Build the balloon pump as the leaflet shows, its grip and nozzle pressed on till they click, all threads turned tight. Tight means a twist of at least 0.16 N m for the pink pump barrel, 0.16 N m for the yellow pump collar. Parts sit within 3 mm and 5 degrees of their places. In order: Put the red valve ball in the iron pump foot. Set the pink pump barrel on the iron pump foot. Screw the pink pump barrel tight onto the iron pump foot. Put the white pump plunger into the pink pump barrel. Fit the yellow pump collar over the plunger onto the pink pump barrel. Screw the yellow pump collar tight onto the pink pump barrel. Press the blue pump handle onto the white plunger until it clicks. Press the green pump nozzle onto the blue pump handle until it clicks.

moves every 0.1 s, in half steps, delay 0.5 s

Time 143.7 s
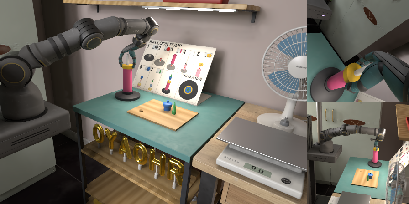C522 R470563522500600500408500540052t513507605i517572606m504571605e442521458

R500498502500604500500t502522497i499486499m500491499
R500500502500618500500
R500500502500626500500i499486498
R500500502500628500500
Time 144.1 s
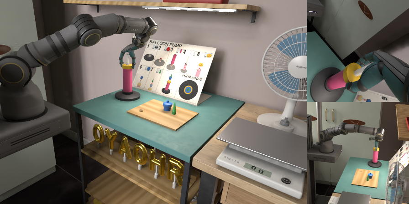C522 R470563522500600500415500553049t512509604i518571605m504570605e441518454

R502502502500630500500
R502504500498628500500
R504502500500618500500
R504502500500608498500
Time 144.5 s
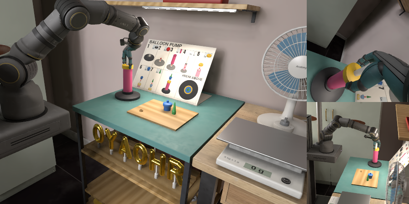C522 R470563523500600500462501593048t513509605i518570606m504569605e435504442

R504502500500604498500
R504502500498604498500
R504502500498606498500
R506502500498604498500
